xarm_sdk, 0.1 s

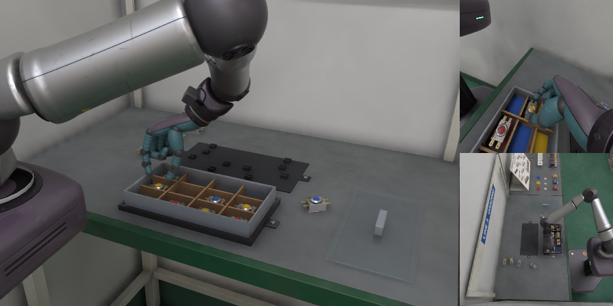R 395 -68 60, -33 7 -94, 6 100 5, 22, tips 14 20 125, 15 70 125, 6 44 74, -10 40 66, -21 39 60. Camera -325 -510 501, 84 33 -43, 37 -93 0
arm.set_servo_cartesian([395.2, -67.7, 60.3, 176.7, -19.7, 177.7])
arm.set_gripper_position(193)
arm.move_thumb(14.4, 19.8, 125.0)
arm.move_index(14.6, 69.6, 125.3)
arm.move_middle(6.1, 43.7, 74.3)
arm.move_ring(-9.5, 40.3, 65.7)
arm.move_little(-21.0, 39.2, 59.6)

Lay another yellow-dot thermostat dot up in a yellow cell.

arm.set_servo_cartesian([421.5, -47.5, 97.9, 177.4, -19.9, 186.5])
arm.set_gripper_position(176)
arm.move_thumb(14.4, 22.8, 124.0)
arm.move_index(14.1, 69.8, 125.2)
arm.move_middle(6.0, 43.8, 74.0)
arm.move_ring(-9.6, 40.0, 65.2)
arm.move_little(-21.6, 39.2, 59.1)
